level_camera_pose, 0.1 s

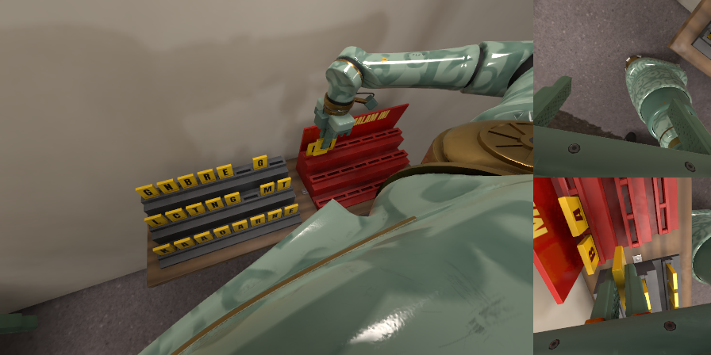R 172 424 412, -1 100 -1, 32 0 -95, 8. L -427 385 -57, 0 100 0, 79 0 62, 110. Base. Head -38 56. Camera 1454, 0 83 56, 100 0 0
R543606353499600499532500405008 L393596236500600500579500562110 B500500500 E500500

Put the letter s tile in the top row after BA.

R554604359500600500532500405000
